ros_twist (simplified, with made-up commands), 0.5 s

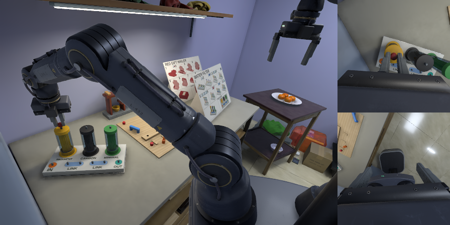R 440 -64 486, 0 0 -100, 0 -100 0, 110. L 272 766 185, 23 11 -97, 45 -89 0, 16. Base. Camera -250 300 603, 86 6 -50, 12 -99 8

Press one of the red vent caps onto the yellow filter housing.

right_twist: {linear: {x: -0.001, y: -0.001, z: 0.000}, angular: {x: 0.00, y: 0.00, z: 0.00}}
right_gripper: {position: 0.110}
left_twist: {linear: {x: -0.001, y: 0.000, z: -0.046}, angular: {x: 0.00, y: 0.00, z: 0.00}}
left_gripper: {position: 0.008}
cmd_vel: {linear: {x: 0.000, y: 0.000}, angular: {z: 0.000}}
